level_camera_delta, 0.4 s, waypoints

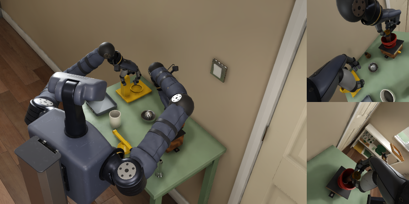R 150 1247 1259, 0 100 0, 66 0 -75, 20, tips 15 30 124, 24 66 125, 6 65 124, -10 40 63, -21 40 57. L -48 1193 1404, 0 100 0, -94 0 -35, 35, tips 15 -22 124, 24 -72 125, 6 -72 125, -10 -40 66, -21 -39 59. Base. Camera 1449, 4 68 73, 100 -5 0

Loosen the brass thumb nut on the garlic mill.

R501499500500398500485t503525490i498484495m500487495r500500496l500501497 L500499499500500500499t500499500i500500500m500500500r500500499l500500500 B500500500
